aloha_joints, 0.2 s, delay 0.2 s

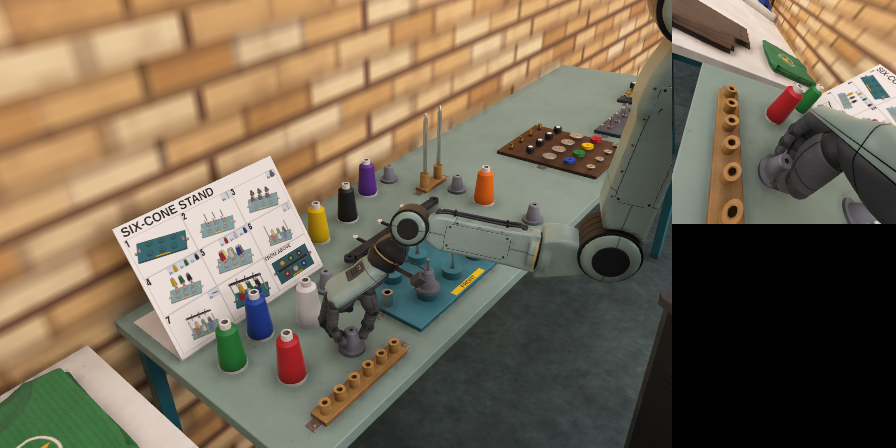R joints -51 1 96 18 -63 -30, 338 433 860, 1 3 -100, 22 97 3, 25, tips 19 33 149, 31 76 150, 8 77 150, -13 48 80. Torso joints 774. Base. Camera -505 753 1667, 80 -29 -52, -38 -92 -7
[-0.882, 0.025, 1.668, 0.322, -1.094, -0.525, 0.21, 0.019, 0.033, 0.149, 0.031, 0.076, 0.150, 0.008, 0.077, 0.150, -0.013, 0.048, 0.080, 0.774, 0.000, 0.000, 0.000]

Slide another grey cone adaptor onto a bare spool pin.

[-0.881, 0.025, 1.691, 0.319, -1.116, -0.519, 0.07, 0.021, 0.046, 0.145, 0.030, 0.070, 0.148, 0.008, 0.072, 0.148, -0.013, 0.048, 0.074, 0.774, 0.000, 0.000, 0.000]
